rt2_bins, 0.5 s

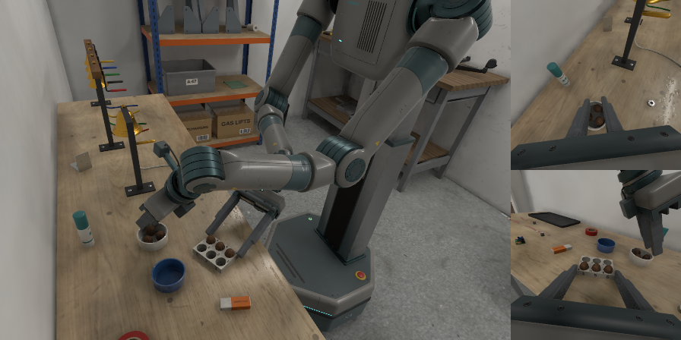R 640 251 19, 82 39 -42, 43 -90 0, 89. L 797 149 60, 35 -50 -79, -83 -56 -1, 27. Camera 851 703 584, -42 -70 -57, -88 46 9

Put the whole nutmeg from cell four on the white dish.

0 128 128 128 128 128 128 97 69 182 136 131 131 140 195
